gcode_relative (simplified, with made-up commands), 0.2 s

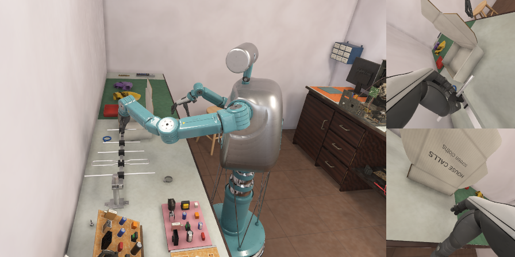R 492 -282 102, 0 0 -100, 100 0 0, 96, tips 15 -12 123, 21 106 124, 4 106 125. L 684 159 162, 20 11 -97, -47 88 0, 19, tips 16 -29 124, 20 -62 125, 4 -63 126. Base. Camera 22 1313 886, 20 -86 -47, -96 -27 9

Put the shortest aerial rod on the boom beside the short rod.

T2 G91 G1 X-0.6 Y0.4 Z0.1 A-0.1 B0.2 C-0.1 S4.0
